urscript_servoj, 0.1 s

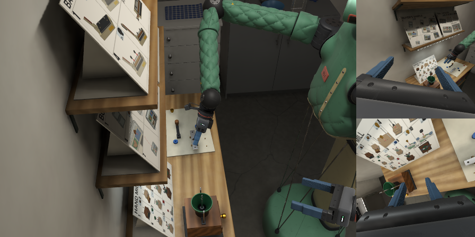R joints 99 30 -112 114 66 -52 -70, 734 49 290, 36 30 -89, -19 -91 -38, 50. L joints 1 54 54 122 104 -75 144, 528 610 683, 82 -55 -16, -57 -74 -35, 110. Torso joints 894. Base. Camera 862 1073 1495, -4 -70 -72, -99 10 -5
servoj([1.7299, 0.5156, -1.9635, 1.9862, 1.1517, -0.9010, -1.2266]) # right
rq_move(139) # right
servoj([0.0193, 0.9376, 0.9492, 2.1335, 1.8236, -1.3029, 2.5125]) # left
rq_move(0) # left
set_torso([0.894])
set_base([0.000, 0.000, 0.0000])

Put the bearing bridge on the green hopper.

servoj([1.7241, 0.5665, -1.9633, 1.9933, 1.2186, -0.9493, -1.1649]) # right
set_base([0.000, 0.000, 0.0001])
